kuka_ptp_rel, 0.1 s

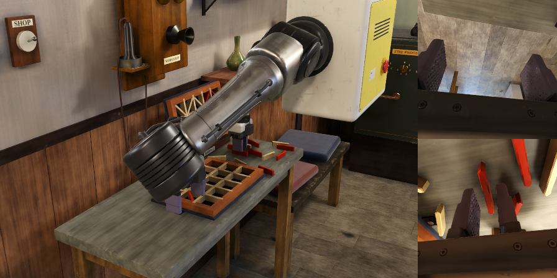R joints 44 54 -77 100 58 -70 49, 433 -310 35, 0 0 -100, 0 -100 0, 24. L joints 20 72 -58 140 51 -82 66, 260 300 139, -1 -1 -100, 1 -100 1, 94. Torso joints 346. Camera -315 1119 668, 49 -80 -35, -85 -53 -1

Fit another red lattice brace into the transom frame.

R: PTP_REL {A1 -0.32, A2 -0.33, A3 -0.05, A4 -0.84, A5 -0.19, A6 0.52, A7 -0.35}
L: PTP_REL {A1 0.02, A2 -0.05, A3 0.00, A4 -0.02, A5 0.00, A6 -0.03, A7 0.00}
